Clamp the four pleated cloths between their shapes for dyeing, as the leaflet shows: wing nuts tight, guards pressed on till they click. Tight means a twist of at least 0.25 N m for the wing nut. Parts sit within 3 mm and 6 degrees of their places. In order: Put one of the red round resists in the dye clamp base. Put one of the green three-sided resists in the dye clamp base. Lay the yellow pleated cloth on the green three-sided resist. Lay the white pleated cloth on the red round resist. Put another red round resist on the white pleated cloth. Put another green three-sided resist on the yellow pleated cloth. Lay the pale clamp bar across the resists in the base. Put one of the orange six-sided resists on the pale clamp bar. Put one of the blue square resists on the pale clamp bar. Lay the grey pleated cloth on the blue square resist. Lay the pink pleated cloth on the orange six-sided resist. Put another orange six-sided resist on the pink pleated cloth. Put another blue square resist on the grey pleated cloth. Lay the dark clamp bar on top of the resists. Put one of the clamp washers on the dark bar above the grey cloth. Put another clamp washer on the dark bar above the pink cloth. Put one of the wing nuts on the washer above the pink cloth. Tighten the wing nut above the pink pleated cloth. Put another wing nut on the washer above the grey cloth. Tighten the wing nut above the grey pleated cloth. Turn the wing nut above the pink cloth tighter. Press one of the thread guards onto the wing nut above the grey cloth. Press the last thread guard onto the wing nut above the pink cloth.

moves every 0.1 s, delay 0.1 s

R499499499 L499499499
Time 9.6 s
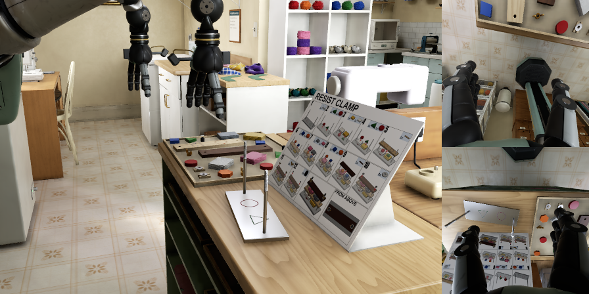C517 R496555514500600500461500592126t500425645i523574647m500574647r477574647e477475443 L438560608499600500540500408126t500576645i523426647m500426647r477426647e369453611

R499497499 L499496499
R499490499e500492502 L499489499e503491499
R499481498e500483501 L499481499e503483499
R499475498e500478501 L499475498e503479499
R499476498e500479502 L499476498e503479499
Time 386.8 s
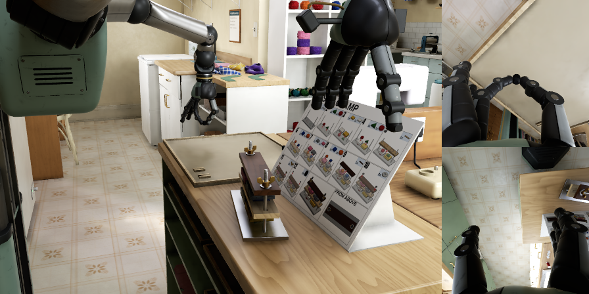C517 R552533398499600500470500595126t500425645i523574647m500574647r477574647e502454345 L489591637498600501590503457010t500516645i523420644m500489647r477421645e433493599

L513483441500495500500
L513487440499495501500
L512489440499495501500
L513489440499495500500e505494499
L512489441499495500500e513492497
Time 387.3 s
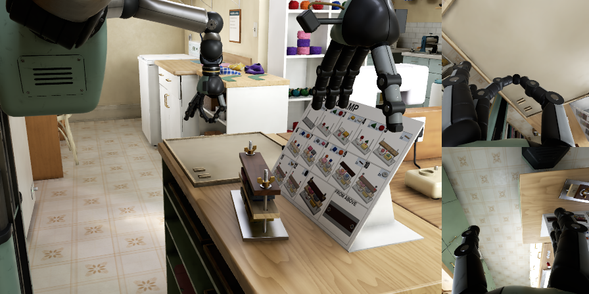C517 R552533398499600500470500595126t500425645i523574647m500574647r477574647e502454345 L496584606497600502594503466010t500516645i523420644m500489647r477421645e428490599

L512489440499495500500e519487495
L512490441499495500500e522488494
L513490439499494500500e526484492
L513491440500494500500e530484490
L513491441500495500500e533488488
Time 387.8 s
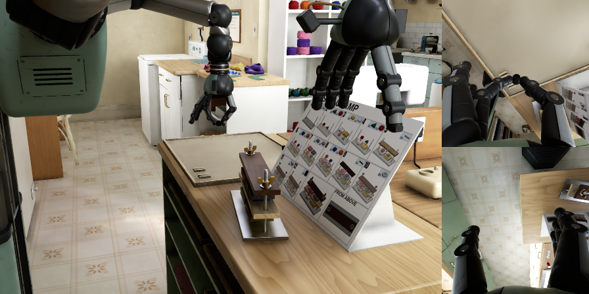C517 R552533398499600500470500595126t500425645i523574647m500574647r477574647e502454345 L503579574497600502597503475010t500516645i523420644m500489647r477421645e440482596

L513491440499495500500e538486483
L512492441499495500500e538483480
L512492441499495500500e539487478
L512492440499495500500e540492475
L513492441500495500500e541491471
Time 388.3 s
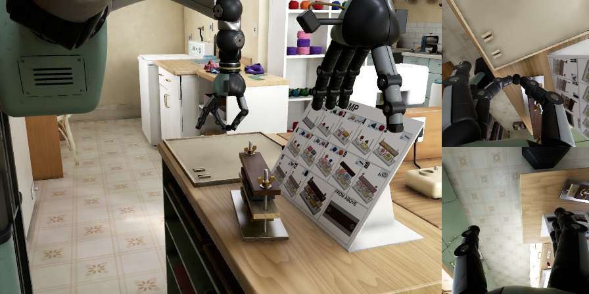C517 R552533398499600500470500595126t500425645i523574647m500574647r477574647e502454345 L510575541497600501599503485010t500516645i523420644m500489647r477421645e460475585

L512492441500495500500e540484465
L512492441499495500500e538486462
L512492441499495500500e536493462
L512492441499495499500e534498460
L513492442500495499500e532499457
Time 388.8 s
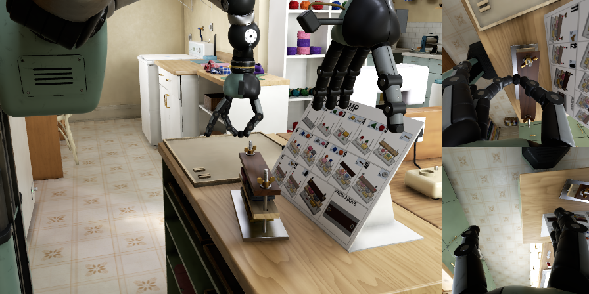C517 R552533398499600500470500595126t500425645i523574647m500574647r477574647e502454345 L518571509497600501600503494010t500516645i523420644m500489647r477421645e480470564

L513492441500495500500e530500454
L512492441499494500500e526498452
L511492443499495500500e520490448
L512493444500495499500e517491446
L511496449500496499500e514499452
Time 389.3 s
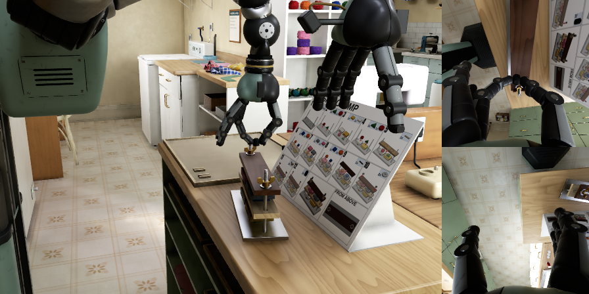C517 R552533398499600500470500595126t500425645i523574647m500574647r477574647e502454345 L525567477497600502600503504010t500516645i523420644m500489647r477421645e493466537

L508503457499496499500
L505508473
L502510489
L499508498
L498504501
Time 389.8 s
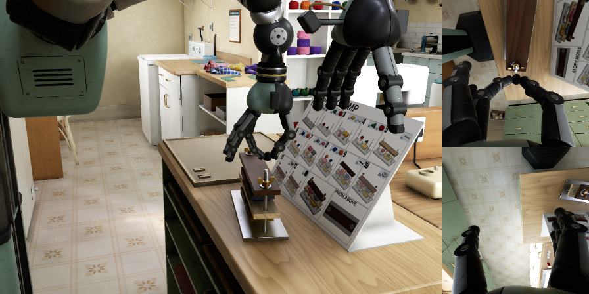C517 R552534398499600500470500595126t500425645i523574647m500574647r477574647e502454345 L528571464497600501600502508010t500516645i523420644m500489647r477421645e497470525

hold
hold
hold
L498504501
L498508502
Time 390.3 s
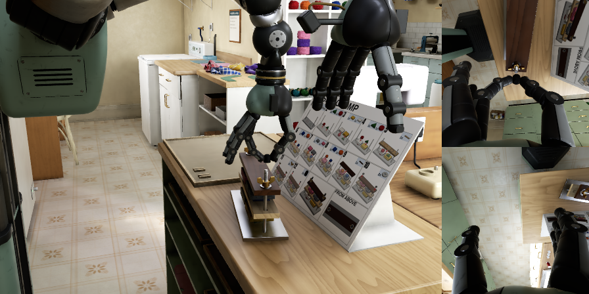C517 R552533398499600500470500595126t500425645i523574647m500574647r477574647e502454345 L528572464498600501600502508010t500516645i523420644m500489647r477421645e497471525

L498508502
L498505502
L498504501
L498503501
L499503501
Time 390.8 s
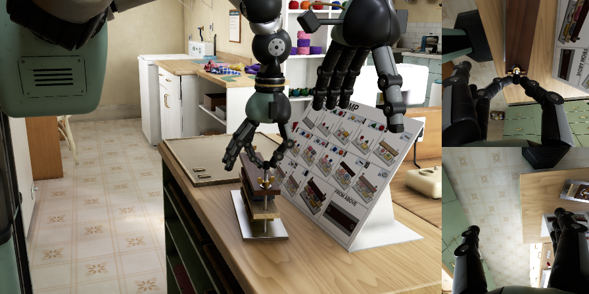C517 R552533398499600500470500595126t500425645i523574647m500574647r477574647e502454345 L527575464498600501600502508010t500516645i523420644m500489647r477421645e498473525

L499502501
L499501500
hold
L498500501
L498500501
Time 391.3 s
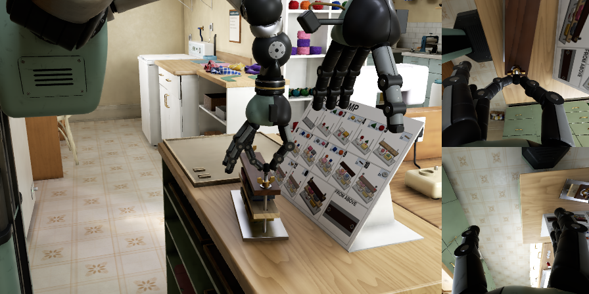C517 R552533398499600500470500595126t500425645i523574647m500574647r477574647e502454345 L527576464498600501600502508010t500516645i523420644m500489647r477421645e498474525

hold
hold
L499501501
L499502501
L498503501
L498503500
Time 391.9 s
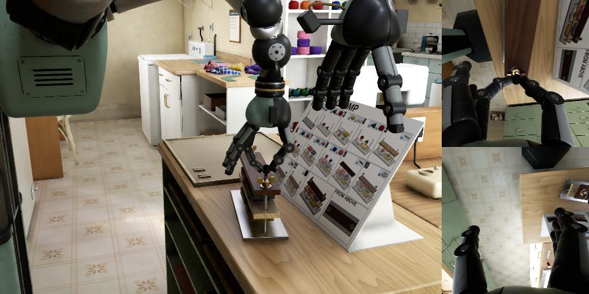C517 R552533398499600500470500595126t500425645i523574647m500574647r477574647e502454345 L527577464498600501600502508010t500516645i523420644m500489647r477421645e498474525

L498502500
L499502501
hold
hold
hold
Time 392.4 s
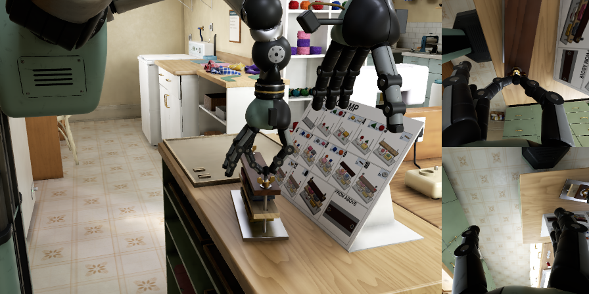C517 R552533398499600500470500595126t500425645i523574647m500574647r477574647e502454345 L527578464498600501600502508010t500516645i523420644m500489647r477421645e498475525

L498499501
L498497501
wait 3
L499498500
hold
hold
Lt500494498i500501500m500509496r500501500
Lt500498499m500503499
Lt500501500i500499500m500499500r500499500
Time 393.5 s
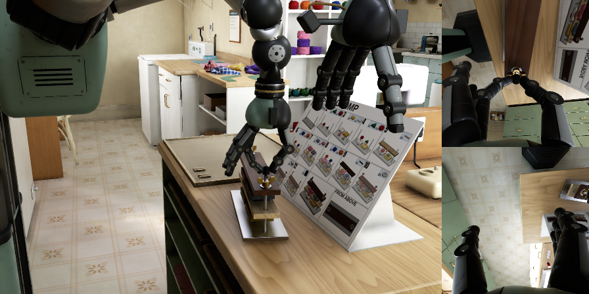C517 R552533398499600500470500595126t500425645i523574647m500574647r477574647e502454345 L527578464498600501600502508012t500517645i523420644m500487647r477421645e498474525

L498498501i500499500r500499500
L498498501t500501500
Lt500501500m500499500
Lt500503500m500497500
Lt500507500i500493496m500492500r500493496
Li500488493r500487493
Lt500504500i500487492r500486492
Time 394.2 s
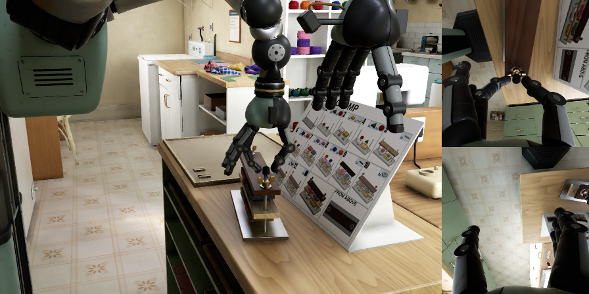C517 R552533398499600500470500595126t500425645i523574647m500574647r477574647e502454345 L527577464498600501600502508024t500523645i523414642m500481647r477415642e498474525

Lt500500499i500489492r500488492
Lt500499500i500491493r500492494
Li500491493
Li500493494r500496497
Lr500496497
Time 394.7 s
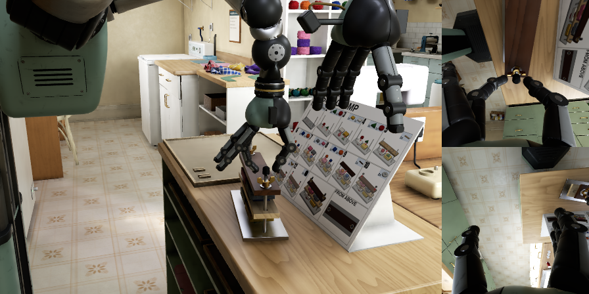C517 R552533398499600500470500595126t500425645i523574647m500574647r477574647e502454345 L527577464498600501600502508027t500523645i523399630m500479647r477402634e498474525

Lr500496496
Lr500496496
L499498500t500501500
L499492501r500498498
L498484503500499500500
L498477516500494500500
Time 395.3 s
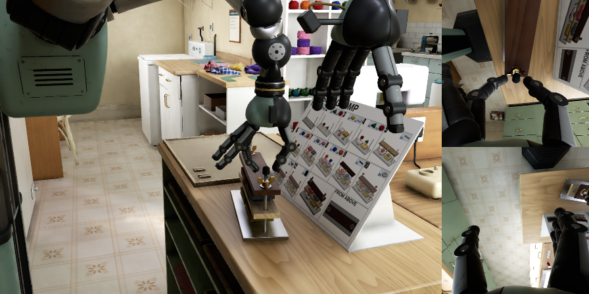C517 R552534398499600500470500595126t500425645i523574647m500574647r477574647e502454345 L527575464498600501600502508027t500524645i523398629m500479647r477403634e498472526

L499475531500488500500r500498498
L498482547500481500500e487490539
L498493559500477500500r500497497e485497546
L498499563500475500500e483503548
L498500562500475501500r500495496e480504545
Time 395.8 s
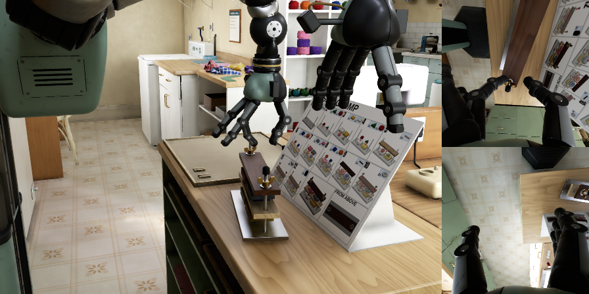C517 R552533398499600500470500595126t500425645i523574647m500574647r477574647e502453345 L527567486498600500593502538028t500524645i523398629m500479647r477405636e490469548

L498500563500475501500e476496540
L498500562500475500500e475493534
L499501562501475499500r500496496
L498503563501475500500r500496497
L499505563500475500500
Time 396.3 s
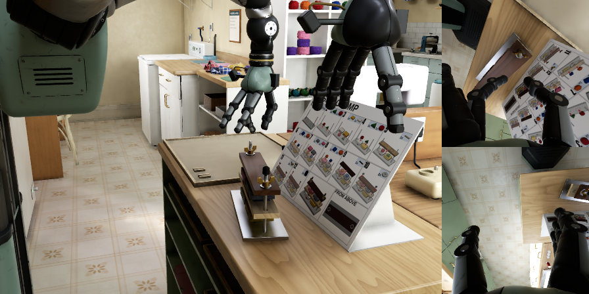C517 R552533398499600500470500595126t500425645i523574647m500574647r477574647e502454345 L527568523498600499561502579028t500524645i523398629m500479647r477401632e476469569

L499507562500475500500r500496496
L498508562500475500500r500498498e478508523
L498509561501476500500
L498511561501476500500
L498513560500476500500
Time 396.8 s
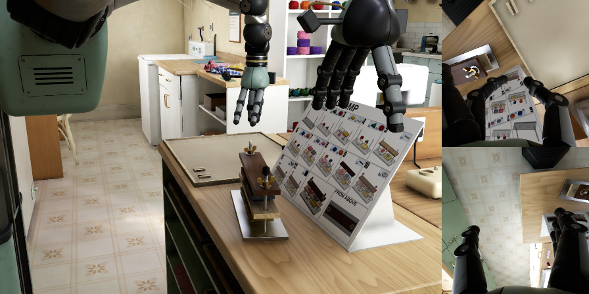C517 R552533398499600500470500595126t500425645i523574647m500574647r477574647e502454345 L528572553498600498524502597028t500524645i523398629m500479647r477397629e464474582

L499515560500475499500
L499516560501476499500
L498517559501476500500
L498518559501476500500
L499518558501477499500
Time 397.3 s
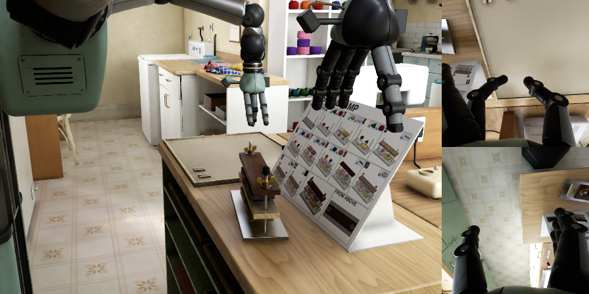C517 R552533398499600500470500595126t500425645i523574647m500574647r477574647e502454345 L527581586499600498478502597028t500524645i523398629m500479647r477397629e459483588

L499518557501477499500
L499522556501477500500
L499526549501480500500
L499530537501485499500
L500530522501491499500
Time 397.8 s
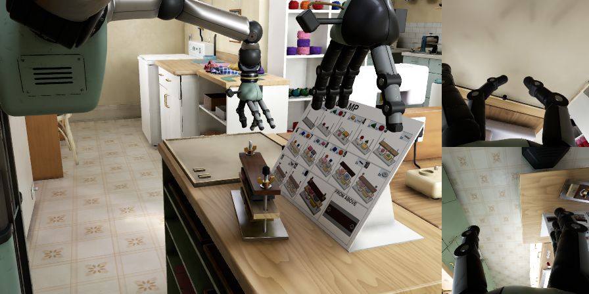C517 R552533398499600500470500595126t500425645i523574647m500574647r477574647e502454345 L528594616500600498441501581028t500524645i523398629m500479647r477397629e466496584

L500523509
L499514501501499500500
L498506498
hold
L499499499
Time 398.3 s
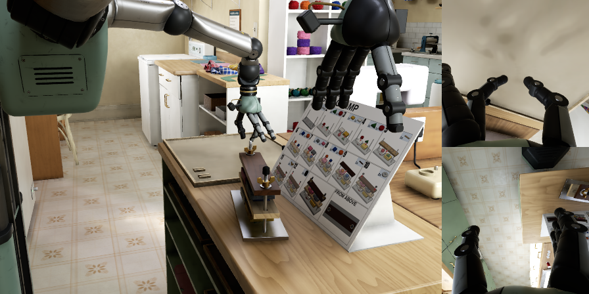C517 R552533398499600500470500595126t500425645i523574647m500574647r477574647e502454345 L528603619500600499436501577028t500524645i523398629m500479647r477397629e469502582

hold
hold
hold
hold
L498499498
L498499497
